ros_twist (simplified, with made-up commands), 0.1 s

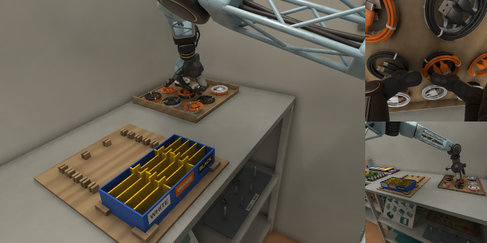R 887 -308 900, 15 -27 -95, 99 10 12, 13, tips 0 -19 158, 30 122 159, 0 17 160, -30 125 157. Base. Camera 180 476 1339, 62 -62 -49, -73 -68 -5

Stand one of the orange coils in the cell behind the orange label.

twist: {linear: {x: -0.001, y: 0.000, z: -0.028}, angular: {x: -0.05, y: -0.02, z: 0.05}}
gripper: {position: 0.013}
thumb: {thumb_x: 0.000, thumb_y: 0.000, thumb_z: 0.000}
index: {index_x: 0.000, index_y: 0.000, index_z: 0.000}
middle: {middle_x: 0.000, middle_y: 0.000, middle_z: 0.000}
ring: {ring_x: 0.000, ring_y: 0.000, ring_z: 0.000}
cmd_vel: {linear: {x: 0.000, y: 0.000}, angular: {z: 0.00}}
